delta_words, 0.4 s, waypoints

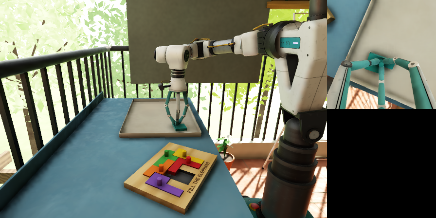R 59 354 837, 0 100 0, -1 0 100, 9, tips 0 -12 199, 9 5 199, -9 5 199. Base. Camera 386, 0 33 94, 100 0 0

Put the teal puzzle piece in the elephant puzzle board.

R up 37 tipaway 0 close 9t500510497i485492494m515492494 B500500500
